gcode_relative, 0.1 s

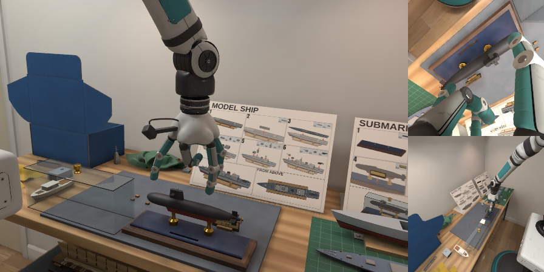R 499 -166 162, 8 2 -100, 99 6 8, 103, tips 0 29 104, 82 -27 149, 56 77 142, -32 44 147, -45 -15 156. Camera -43 -455 421, 87 43 -26, 45 -89 5

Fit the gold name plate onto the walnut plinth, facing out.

G91 G1 X0.0 Y0.0 Z0.0 A0.0 B0.0 C0.0 S109.1
M100 (thumb) 0.0 -0.1 -1.0
M100 (index) -1.0 1.1 0.2
M100 (middle) 1.9 2.5 -2.5
M100 (little) 3.4 1.1 -1.1
